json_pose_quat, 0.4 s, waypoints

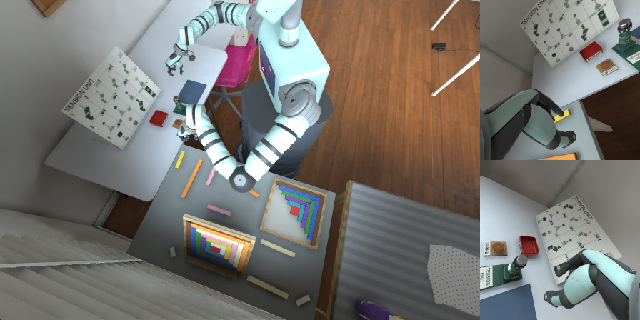R 469 -280 133, -1 0 -100, 100 0 -1, 18, tips 12 18 105, 12 61 106, 6 36 62. L 465 94 104, -19 4 -98, -96 20 19, 19, tips 13 -17 104, 13 -61 105, 5 -37 63. Base. Camera 373 610 940, -10 -39 -91, -97 25 0
{"right": {"position": [0.469, -0.280, 0.133], "rotation": [0.002, -0.708, -0.706, 0.004], "gripper": 0.018, "thumb": [0.012, 0.018, 0.105], "index": [0.012, 0.061, 0.106], "middle": [0.006, 0.036, 0.062]}, "left": {"position": [0.465, 0.094, 0.104], "rotation": [0.061, 0.630, -0.771, -0.077], "gripper": 0.019, "thumb": [0.013, -0.017, 0.104], "index": [0.013, -0.061, 0.105], "middle": [0.005, -0.037, 0.063]}, "base": [0.000, 0.000, 0.000]}

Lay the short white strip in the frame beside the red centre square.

{"right": {"position": [0.469, -0.280, 0.132], "thumb": [0.012, 0.017, 0.105]}, "left": {"position": [0.513, 0.219, 0.098], "rotation": [-0.040, 0.653, -0.745, -0.129], "thumb": [0.013, -0.018, 0.104], "middle": [0.005, -0.037, 0.062]}}
